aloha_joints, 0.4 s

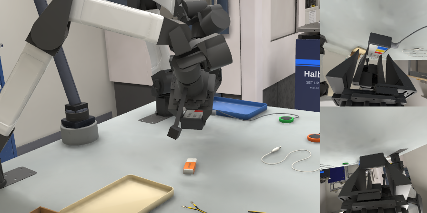R joints 47 36 74 54 47 -63, 315 104 73, -36 62 -70, -89 -46 5, 52. L joints 17 -24 132 42 59 -35, 276 164 105, 25 -62 -75, 88 46 -9, 75. Camera 910 -679 392, -64 72 -27, 76 65 -7
[0.299, -0.419, 2.311, 0.736, 1.027, -0.613, 1.00, 0.823, 0.622, 1.286, 0.948, 0.819, -1.093, 0.69]

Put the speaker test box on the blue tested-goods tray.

[0.312, -0.403, 2.362, 0.642, 1.031, -0.586, 1.00, 0.823, 0.622, 1.286, 0.948, 0.819, -1.093, 0.55]
